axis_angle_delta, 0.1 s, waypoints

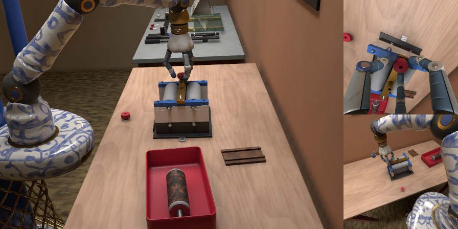R 437 368 150, 1 0 -100, 98 22 1, 43, tips 0 -29 147, 25 14 147, -26 15 147. Base. Camera 934 -811 627, -38 81 -44, 92 39 -6

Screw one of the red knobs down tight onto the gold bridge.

position: 0.0 0.0 0.0; rotation: 0.00 0.00 -1.00 2.4; gripper: 2.8; thumb: 0.0 0.9 0.0; index: -0.6 -0.3 0.0; middle: 0.7 -0.4 0.0
base: 0.1 0.0 0.0
